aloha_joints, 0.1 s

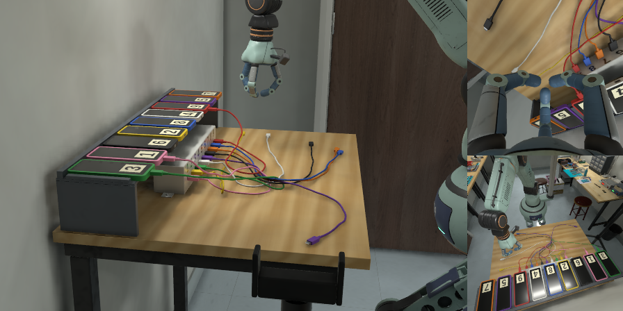R joints 23 24 85 5 58 -45, 496 -213 147, 5 -2 -100, 94 34 4, 15, tips 0 -16 133, 13 8 132, -13 8 133. Torso joints 198. Base. Camera 321 1302 474, 15 -94 -31, -99 -16 1
[0.405, 0.424, 1.480, 0.085, 1.019, -0.787, 0.11, 0.000, -0.016, 0.133, 0.013, 0.008, 0.132, -0.013, 0.008, 0.133, 0.198, 0.000, 0.000, 0.000]

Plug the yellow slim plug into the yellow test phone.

[0.446, 0.550, 1.316, 0.067, 1.067, -0.697, 0.11, 0.000, -0.016, 0.132, 0.014, 0.008, 0.132, -0.013, 0.008, 0.132, 0.198, 0.000, 0.000, 0.000]
